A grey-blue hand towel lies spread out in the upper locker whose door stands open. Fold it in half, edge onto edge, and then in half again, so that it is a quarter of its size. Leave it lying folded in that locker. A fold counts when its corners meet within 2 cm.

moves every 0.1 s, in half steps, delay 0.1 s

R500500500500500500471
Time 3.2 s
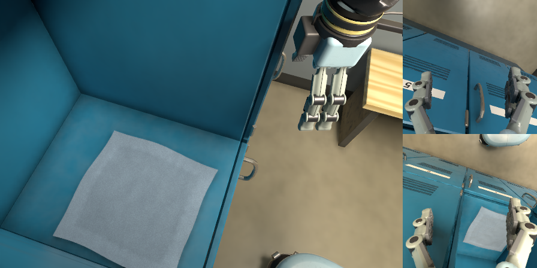C562 R545599321499600500504500400104e595489352 L515663164500600500504500400104e593612167

R504500498500502500500
R506500496500506500500
R512502494500512502500 L502498500
R520502490500518504500
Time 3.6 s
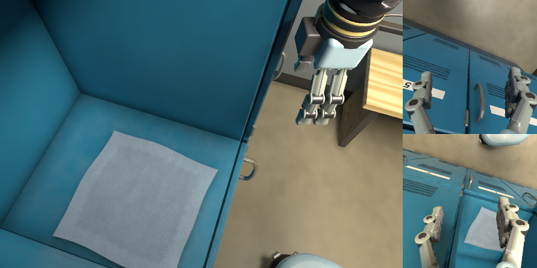C562 R546599320499600500501500400075e596489352 L514663164500600500504500400104e593612167

R528504487502524504500
R534506485502528504500
R532506485502528504500
R530504487500526502500
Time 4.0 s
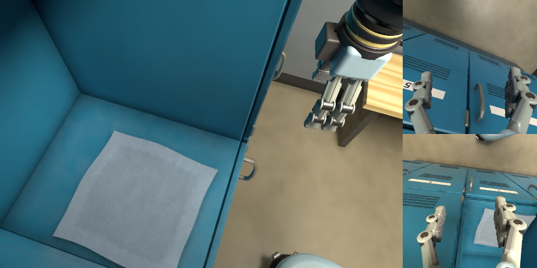C562 R552601317496600501483500401075e600492356 L515663164500600500504500400104e594612167

R522504488500520502500
R516502492500514500500
R508502496500508500500
hold
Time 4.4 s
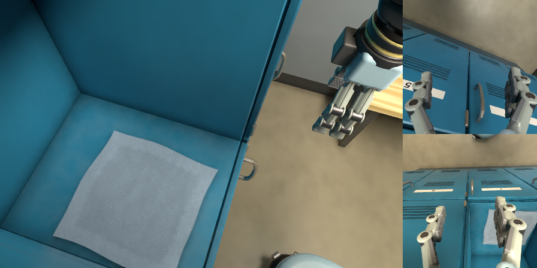C562 R556601315495600501470500405075e602496360 L515663164500600500504500400104e593612167

hold
hold
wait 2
R498502500498502502500
R496504500496504504500
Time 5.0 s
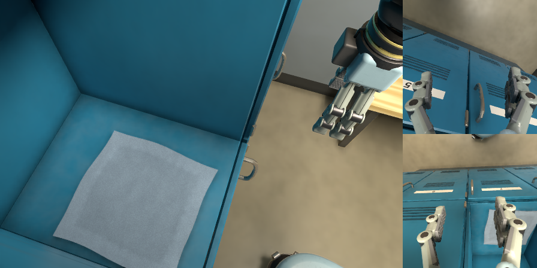C562 R556601315495600501470500405075e603496360 L515663164500600500504500400104e594612167

R496506500496504506500
R494508500494506508500
R492510498492508510500
R488512498492510510500
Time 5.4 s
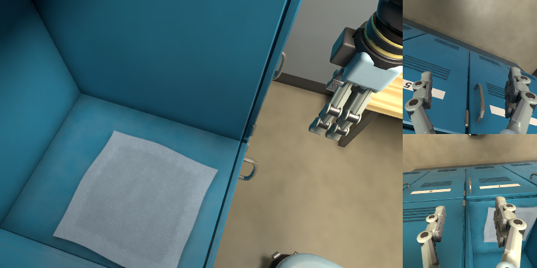C562 R555603315491600498467495406075e607504365 L515663164500600500504500400104e594612167

R486514496492512512500
R482514494490514514500
R482514490488516514500
R480516490488518514500e536606515
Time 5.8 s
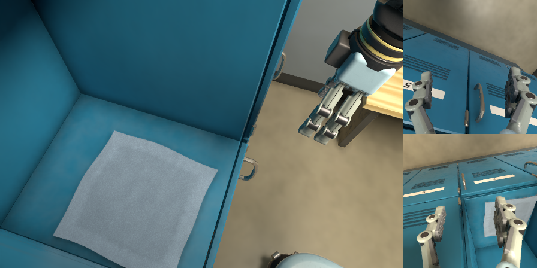C562 R551605314482598492459485410075e614521372 L515663164500600500504500400104e594612167

R476518486488520516500e530610507
R472518479486522516500e532624497
R472514475486524516500
R473512473484524516500
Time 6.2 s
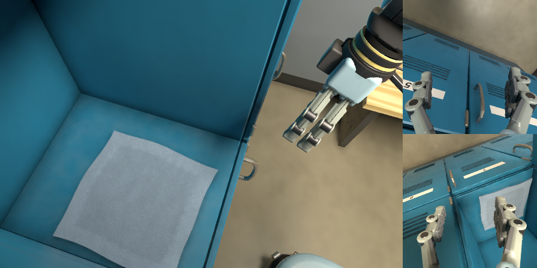C562 R546609311470594485449471419075e621546374 L515663164500600500504500400104e594612167

R473512471484526514500
R471510469484528514500
R471508467484528512500
R473506467484526510500
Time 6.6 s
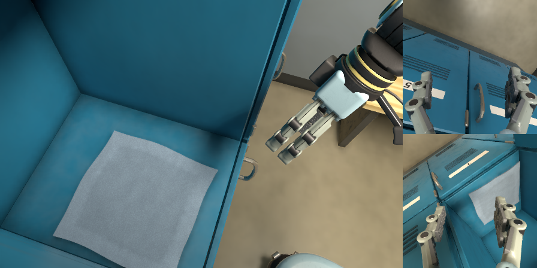C562 R540611306457588481439456434075e625573366 L515663164500600500504500400104e594612167

R475504465482526510500
R479502466482524508500
R481500468484524506500
R483498470486522504500
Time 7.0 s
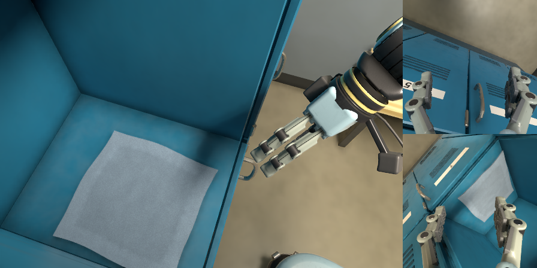C562 R534612299448582479431444454075e625593353 L515663164500600500504500400104e594612167

R485498472486520504500
R489496474488516502500
R490496478490512502500
R492496484492510500500
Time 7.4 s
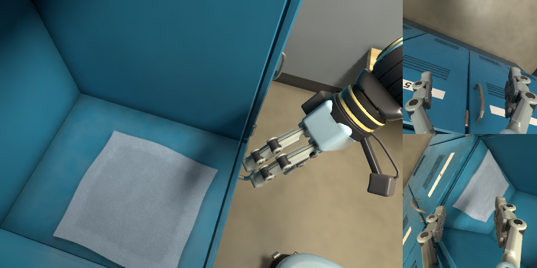C562 R530611293443579479427439471075e624606339 L515663164500600500504500400104e594612167

R496498488494508500500
hold
R500500498
hold
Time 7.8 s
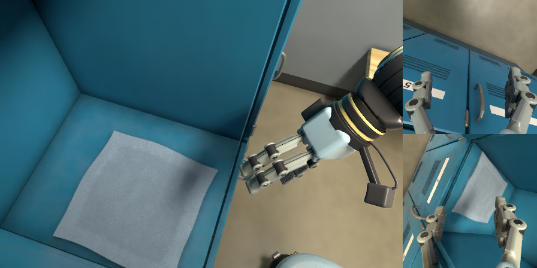C562 R529611291441578478425437478075e623610333 L515663164500600500504500400104e593612167

hold
hold
R502502500 L500504500
R502514500e502514502 L500514500e500514500
R500530500e500532502 L500530500e500532500
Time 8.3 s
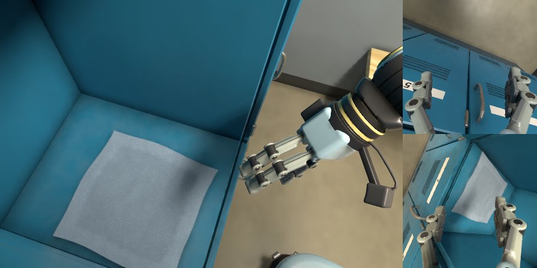C562 R529611291441578478425437477075e623610332 L515664164500600500504500400104e593612167

R500546500e502544500 L502544500e500544500
R500554500e508546496 L500554500e502544500
R500548500e506544498 L500550500e500542500
R500542498e502542500 L500542500e500542500
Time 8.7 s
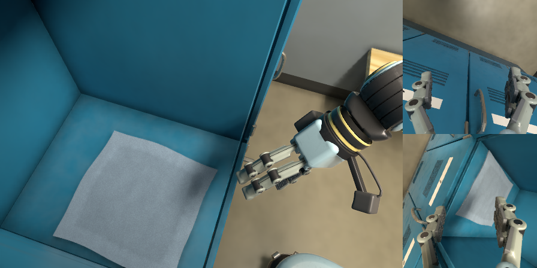C562 R529620291441578478425437477075e624618332 L515673164501600500504500400104e594620167

R500538498e500540502 L500536500e500542500
R502540500e500540502 L500538500e500542500
R502538500e500540502 L500540500e500542500
R500538500e500540502 L502540500e500542500
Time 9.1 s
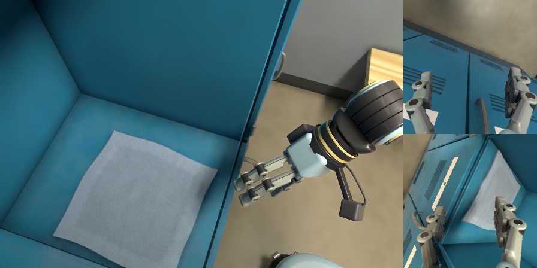C562 R529629291441578478425437477075e624627332 L515682164500600500504500400104e594629167

R500532500e494538504 L502532500e500542500
R500518500e492528508 L500518500e500532500
hold
hold
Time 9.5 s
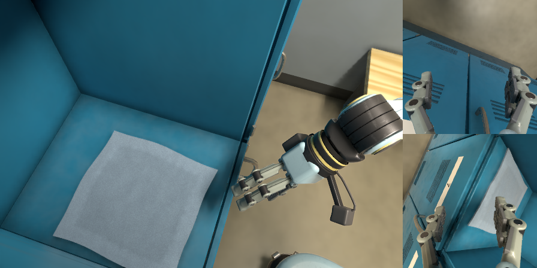C562 R529636291441578478425437477075e623635333 L515688164500600500504500400104e594637167

hold
hold
R498502500
R488502500502500498500
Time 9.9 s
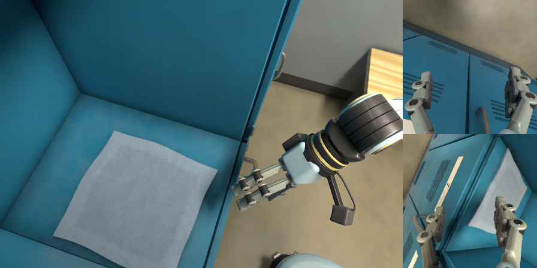C562 R529636291441578478425437477075e623635333 L515688164500600500504500400104e593637167

R474504499508500494500
R448508501516500488500
R424512500522500482500
R408512498526498477500
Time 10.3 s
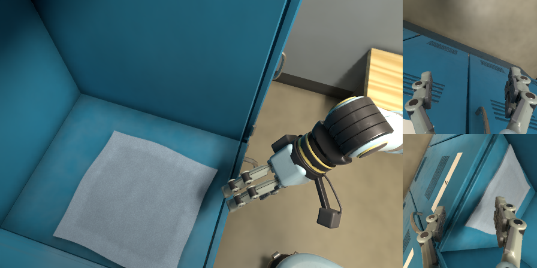C562 R523637291444581483423442474075e614639322 L515688164500600500504500400104e593637167

R404512498529498475500
R404512500530498477500
R404512502530500479500
R406510502530500479500
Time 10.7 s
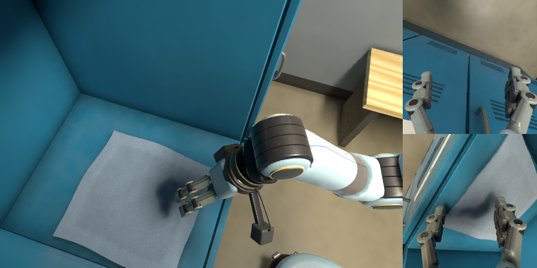C562 R503640292460592500414462465075e589637296 L514688164500600500504500400104e593637167

R408510502528500479500
R412510504528500481500
R420510504526498483500
R444512503520498488500
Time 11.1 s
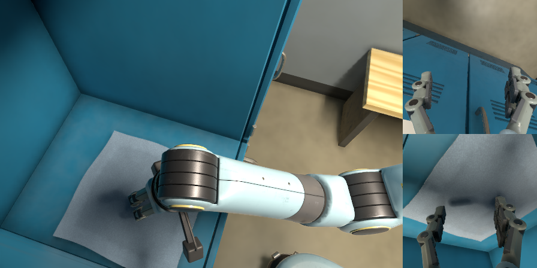C562 R483643293476595519410485460075e569623284 L515688164500600500504500400104e594637167

R468514501512500494500
R486520504
R496520502
R500514502
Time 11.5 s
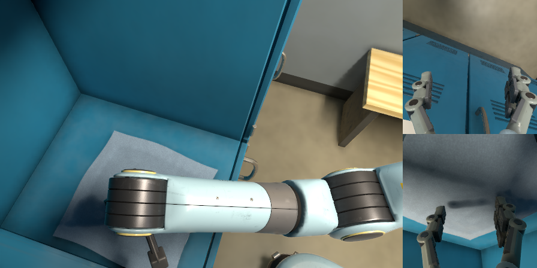C562 R475646293483594529409496459075e561614281 L515688164500600500504500400104e593637167

hold
hold
R502500500
hold
hold
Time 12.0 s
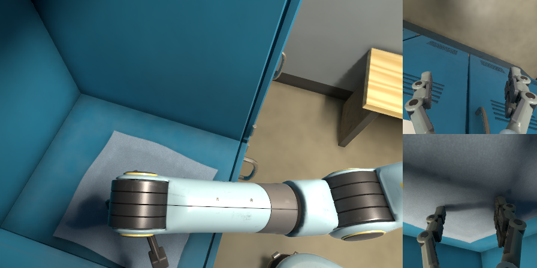C562 R475648293482594529409495459075e562614281 L515688164500600500504500400104e593637167

R500502500
R500506500
hold
R502502500
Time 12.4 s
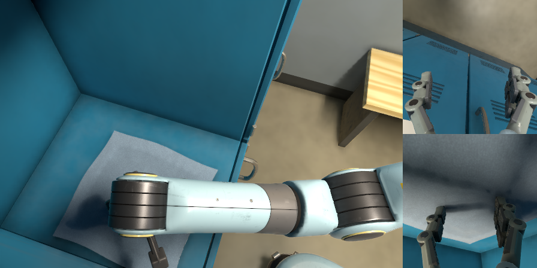C562 R474649293482594529409495459075e562614281 L515688164500600500504500400104e593637167

hold
hold
R500504500
R500508500
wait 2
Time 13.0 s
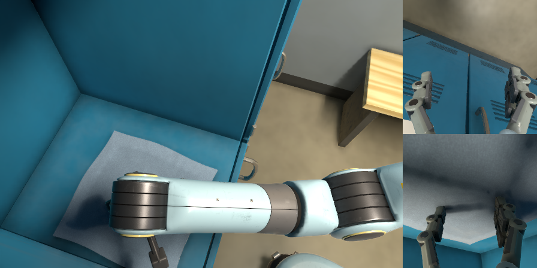C562 R474649293481594529409494459075e562615281 L515688164500600500504500400104e593637167

R510506502
R520506504500498498500
R532506509502496498500
R542506511502496498500
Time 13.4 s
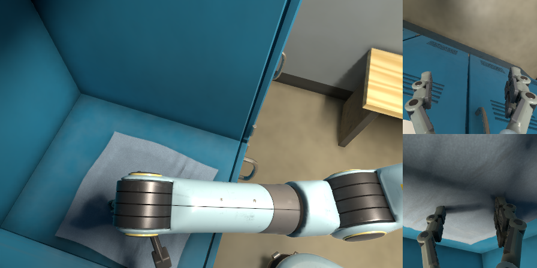C562 R476649293481594528409494458075e564616282 L515688164500600500504500400104e593637167

R548506513
R548506513500498498500
R538506511
R526506507502498498500
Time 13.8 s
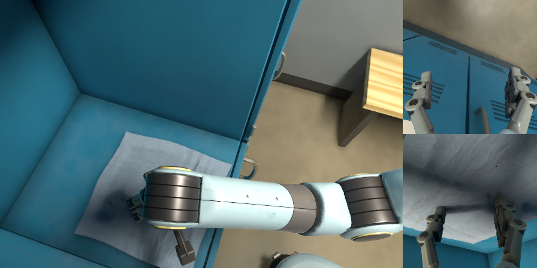C562 R485649296480594528410494456075e571624283 L515688164500600500504500400104e593637167

R514506504
hold
hold
R502494502500500496490
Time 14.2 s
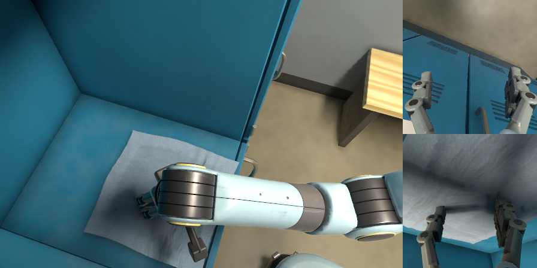C562 R488649296479594528411494455075e573626283 L515688164500600500504500400104e593637167

R500484502500500498490
R494478504498506498490
R486478506494514498473
R476484510490524500500
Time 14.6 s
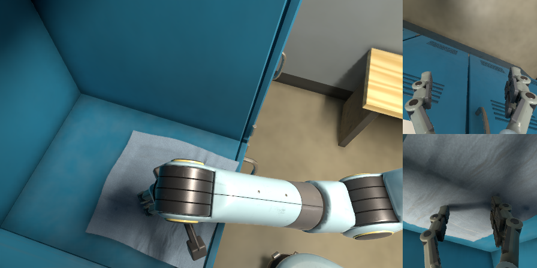C562 R488647297481594528410495457065e572625284 L515688164500600500504500400104e593637167

R472492511488530500500
R470496513486532498500
R468496513486532498500
R468494513486532500500
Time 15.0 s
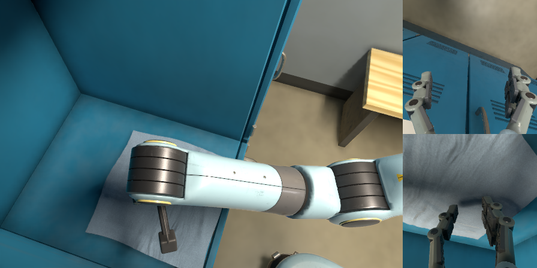C562 R482645299487597522403493476040e564617288 L515688164500600500504500400104e593637167

R468494511486532502500
R466494511486532500500
R466496511484532500500
R466494511484532500500
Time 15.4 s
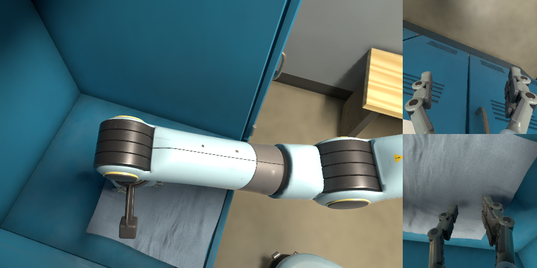C562 R474644302492599514400492501040e556607292 L515688164500600500504500400104e593637167

R468494513486532500500
R472494509488530502500
R478498508490526502500
R484506506492516502500
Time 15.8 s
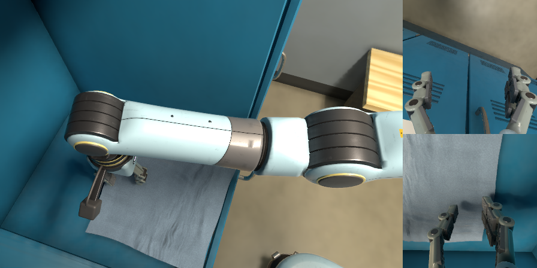C562 R467644304495600505403494525040e549593296 L514688164500600500504500400104e593637167

R490510504496508500500
hold
hold
hold
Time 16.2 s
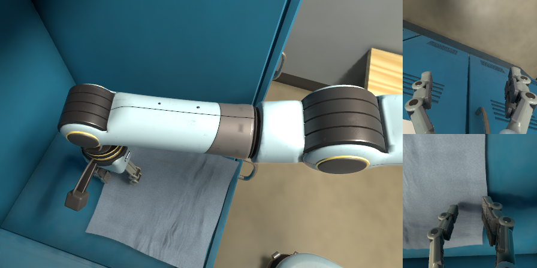C562 R465645305496600501406496533040e547584297 L514688164500600500504500400104e593637167

hold
R498506502498500504504
R494510504494500506500
R492516506490500506500
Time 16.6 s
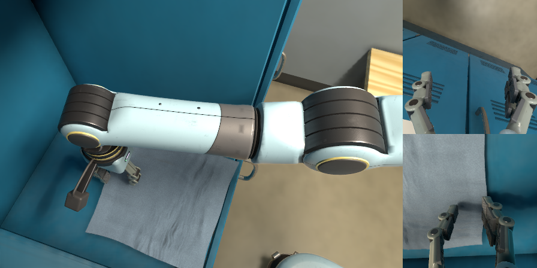C562 R465646305494600501406495533041e547586297 L515688164500600500504500400104e593637167

R490516508490502506500
R494518506494502504500
R498516502e490464502
R500510498e494472500
